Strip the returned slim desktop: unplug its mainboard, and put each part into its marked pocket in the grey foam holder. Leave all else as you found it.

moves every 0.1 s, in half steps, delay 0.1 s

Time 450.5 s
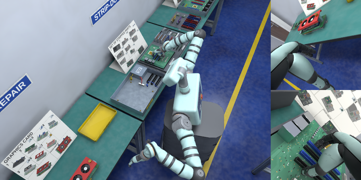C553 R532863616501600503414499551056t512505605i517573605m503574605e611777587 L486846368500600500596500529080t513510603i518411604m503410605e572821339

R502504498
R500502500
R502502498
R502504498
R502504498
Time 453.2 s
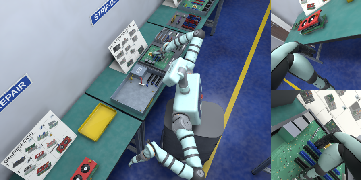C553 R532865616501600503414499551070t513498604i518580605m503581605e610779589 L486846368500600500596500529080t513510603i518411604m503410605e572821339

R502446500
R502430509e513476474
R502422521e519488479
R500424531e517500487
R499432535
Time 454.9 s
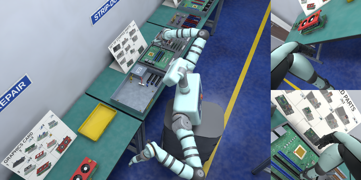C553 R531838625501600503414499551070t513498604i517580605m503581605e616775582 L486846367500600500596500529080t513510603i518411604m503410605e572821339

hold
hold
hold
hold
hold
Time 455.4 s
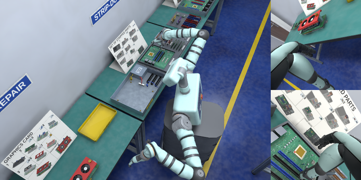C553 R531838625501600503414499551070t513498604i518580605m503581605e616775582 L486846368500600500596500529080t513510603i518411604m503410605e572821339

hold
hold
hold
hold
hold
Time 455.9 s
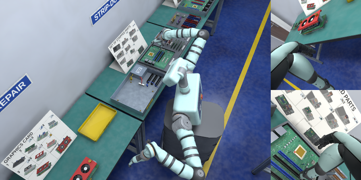C553 R531838625501600503414499551070t513498604i517580605m503581605e616775582 L486846368500600500596500529080t513510603i518411604m503410605e572821339

done
